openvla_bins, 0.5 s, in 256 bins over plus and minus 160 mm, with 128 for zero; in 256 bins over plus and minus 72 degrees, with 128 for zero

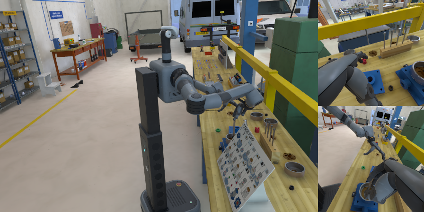R 475 68 1456, -33 81 48, 32 -38 87, 24, tips 17 27 124, 25 67 124, 6 67 125, -13 40 66. L 536 53 1772, -6 100 -5, -100 -6 5, 96, tips 17 37 106, 32 -130 106, 6 -131 107, -20 -131 104. Base. Camera 933, -7 -92 -38

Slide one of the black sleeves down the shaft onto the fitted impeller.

128 128 128 128 128 128 65 128 128 128 128 128 128 128 128 128 128 128 128 128 128 128 128 128 128 255 128 128 128 128 128 128 128 128 128 128 128 128 128 128 130
